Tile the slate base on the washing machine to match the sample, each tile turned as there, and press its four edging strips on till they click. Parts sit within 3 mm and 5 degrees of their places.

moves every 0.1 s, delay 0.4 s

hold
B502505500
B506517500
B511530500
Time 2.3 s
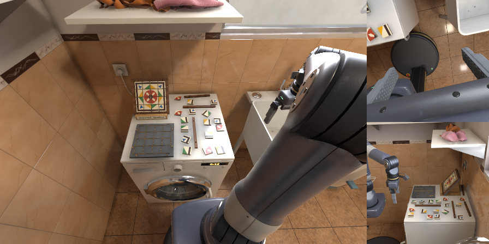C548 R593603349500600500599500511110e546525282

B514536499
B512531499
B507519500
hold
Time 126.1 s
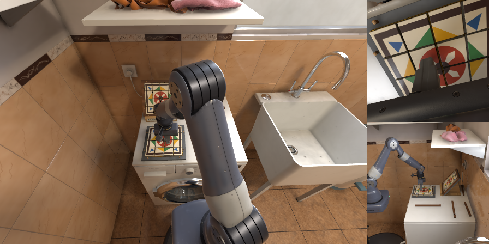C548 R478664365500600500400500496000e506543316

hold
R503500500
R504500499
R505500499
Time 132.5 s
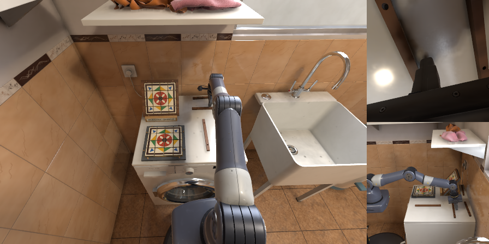C548 R544672447500598517496483598000e540594355

R501499476
R501499482
R500499489
R500495496
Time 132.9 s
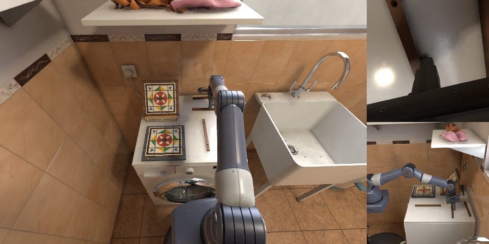C548 R544673441500598518496482598000e540585352

R500490501
R500485502
R500481498499500500500
R500478490493500500500
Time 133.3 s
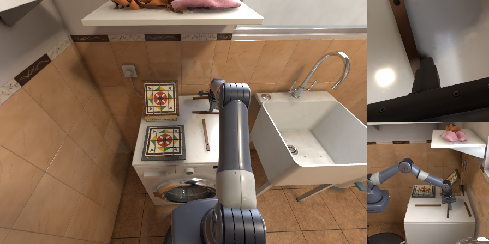C548 R545673434500598518496482598000e540576349

R501478484488500500540
R501485485488500500500
R501492489491500500500
R500497494
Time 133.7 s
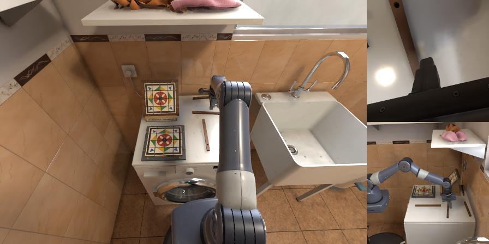C548 R545667434500599517496483599000e540573347

R500499497
hold
hold
hold
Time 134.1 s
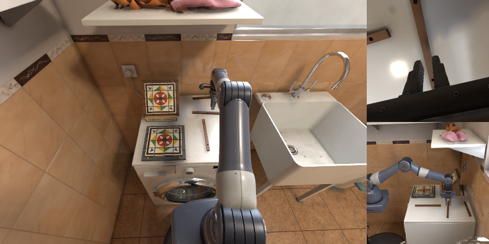C548 R545660429500600501496499600022e540574348

hold
R497506500500503500486
R493512501499505500500
R492515502499506500500
R493515501500506500500
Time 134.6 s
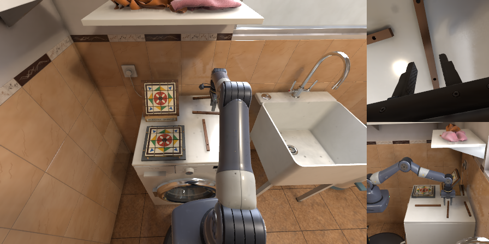C548 R545660428500600500496500600040e540574348

R496516500
R498515500
R500512500
R500508499
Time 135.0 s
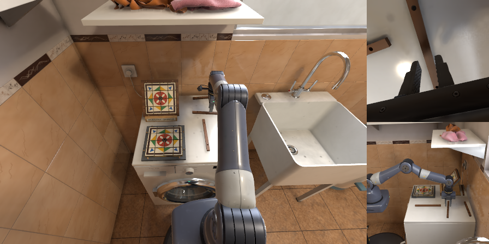C548 R542666429500600499504501600026e539578349

R500504499
R500502499500500500484
hold
hold
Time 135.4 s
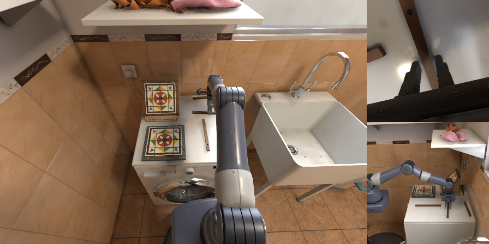C548 R541672429500600499505501600026e538581351

hold
hold
hold
R500497499
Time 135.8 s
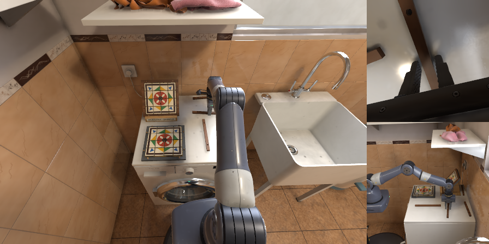C548 R541673429500600499505501600026e538582351

R500489499501500500494
R499480498
R491469491500500500500
R479463481
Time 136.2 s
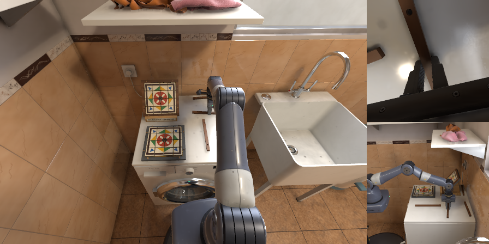C548 R541673429500600499505501600015e538582351

R465470472500499500500
R453481467500498500500
R446491466499498500500
R445495470499498500500
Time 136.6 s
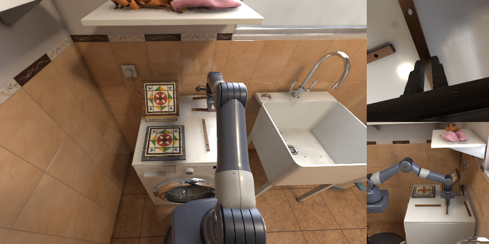C548 R538663427500600500505500600015e537576348

R443500473499497500500
R442503476
R440505479500498501500
R441506481500498501500
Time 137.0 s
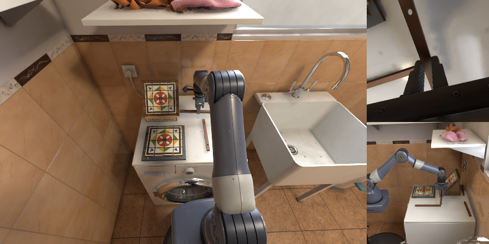C548 R518656413501600500503500600015e528560339

R441508481500498500500
R447509483500498500500
R464511489500498501500
R480512494
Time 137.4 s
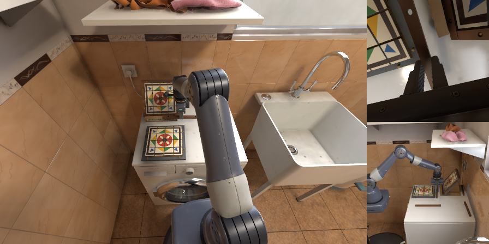C548 R492658404500600500499500600015e515556334

R493508497
hold
hold
hold
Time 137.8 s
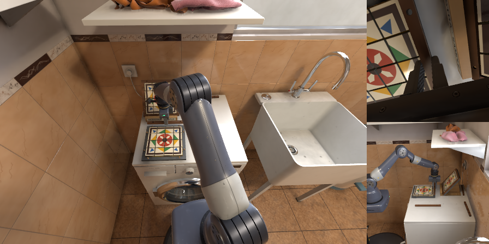C548 R473663398501600500496501600015e504559332

hold
hold
R503499499
hold
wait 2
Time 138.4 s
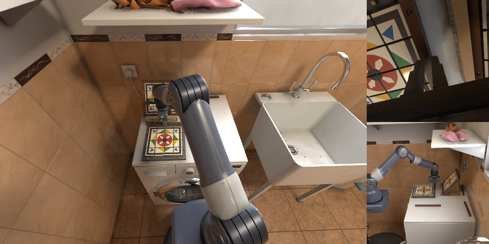C548 R471664398500600500496500600015e503561333

R501501500
R501504499
R501505499
R501504499
R501503499
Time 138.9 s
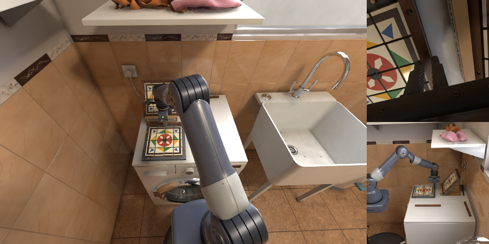C548 R472664397500600500496500600015e503560333

R501502499500500500510
R501500499500500500508
hold
hold
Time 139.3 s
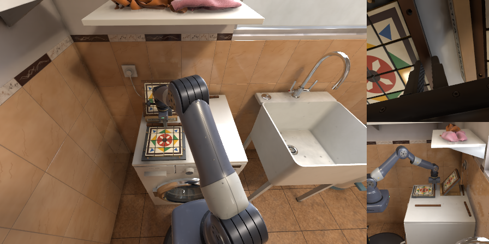C548 R472666398500600499496501600015e503562334

hold
R501494499
R501490499501500500477
hold
R500497499500500500500
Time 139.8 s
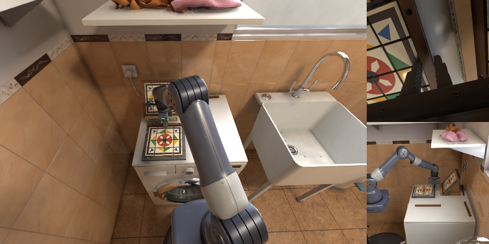C548 R472667398500600499496501600023e503562334

hold
hold
R501501499
R501504499
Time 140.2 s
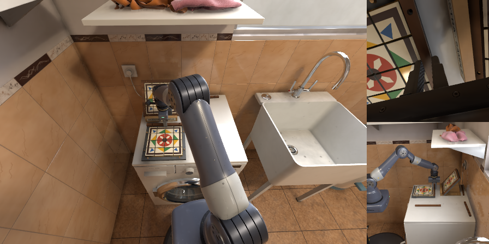C548 R472665398500600500496500600015e503560333

R501507499
R502508499
R502509500
R502507499
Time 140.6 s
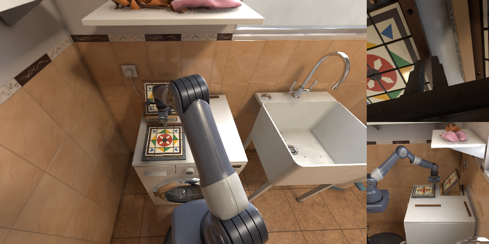C548 R472665397501600500496500600015e503561333

R502510500
R502512500
R502513499
hold
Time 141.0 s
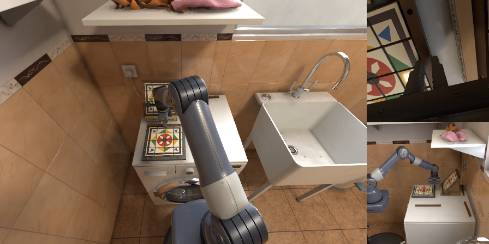C548 R472668398500600500496500600015e502562334

hold
R502509499
R502504499
R502499500
R503494499
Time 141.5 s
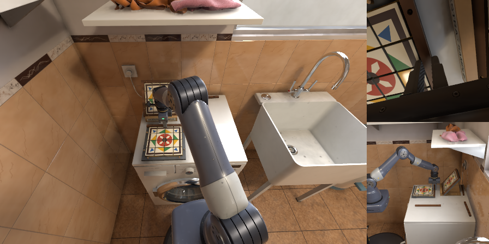C548 R471668398500600499496501600015e502563335

R505487499501500500500
R510484499502502502500
R528488502506507505500
R543494506509512509500
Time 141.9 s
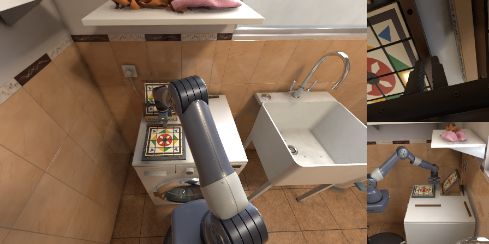C548 R472667397500600500496500600015e503562334

R548497518511515511500
R546498532512515511500
R541498544512514509500
R533497550511513507500
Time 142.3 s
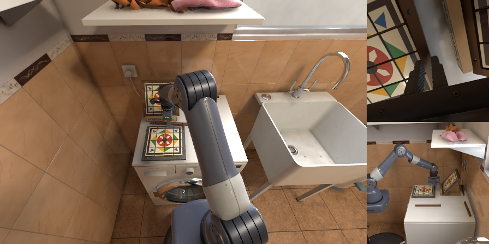C548 R480663398495600506503494600015e507556331

R527498554510512506500
R525498557510512506500
R525499561510513505500
R524503560509513505500
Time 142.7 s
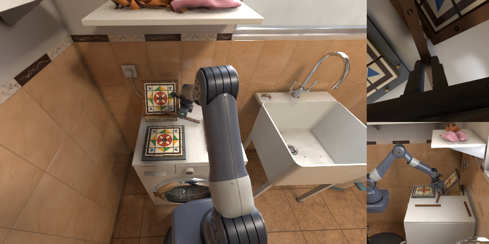C548 R498662414483595525527480594015e520553333

R524503561510514505500
R525504563510515505500
R523509561509515505500
R520513555508513505500
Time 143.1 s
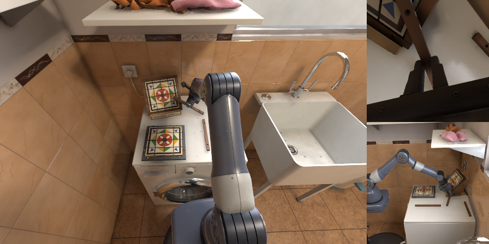C548 R508660438481590540543471586015e527562341

R514509537506509503500
R508508519504505502500
R502507508
hold
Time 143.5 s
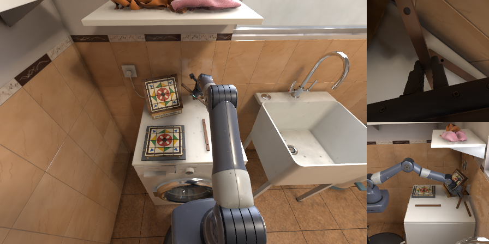C548 R518660462484582555559464572015e531579350

hold
R500509504
R501512504
R501519504
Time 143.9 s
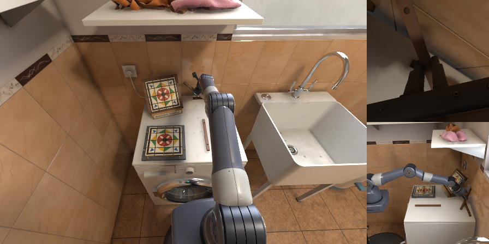C548 R521661470485579559562461568015e533590355

R501525504
R501529504
R501531504498503501500
R502526503
R502518499
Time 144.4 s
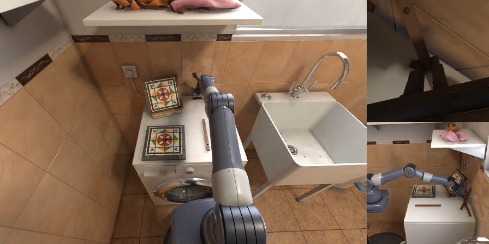C548 R521661471485578561563460567015e533590355

R501517495496503501500
R498517488494502500500
R492513477492501500500
R487508466491500499500
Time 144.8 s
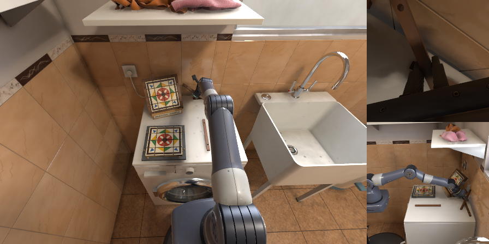C548 R521665471485578561562459567016e533593356

R484505461490499498500
R484502458489497497500
R486500459488497496500
R486500460489498496500
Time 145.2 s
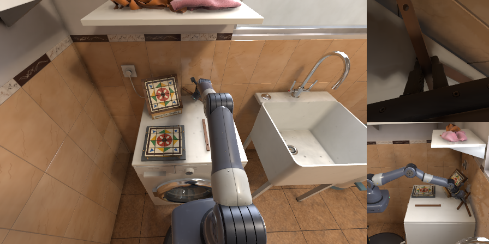C548 R520669464488583554561463570015e531590354

R485500461493498498500
R487499463
R491499472499500500500
R493499480
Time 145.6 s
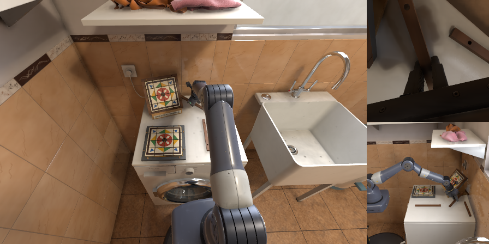C548 R514670447491591541558472577015e527578349

R496495490
R498490496
R499484499
R500479499500496501500
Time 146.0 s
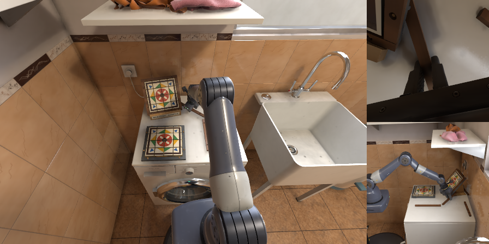C548 R509671434492593537557474578015e524568344

R508478499495488499500
R517481498490478497525
R524488497487473496500
R527495497486470493500
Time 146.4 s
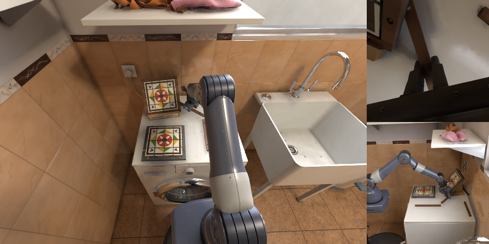C548 R509667432493593536556474578015e524565342

R527498498487471491500
R526498498489474491500
R521498498492481493500
R514499498495488495500
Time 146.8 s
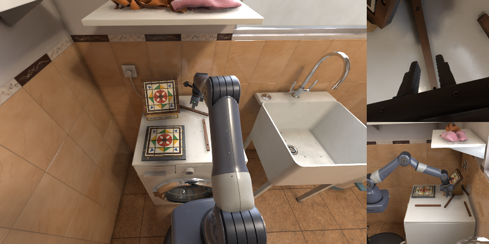C548 R517661432490598518527486595034e528567344

R506499499498494497500
hold
hold
hold
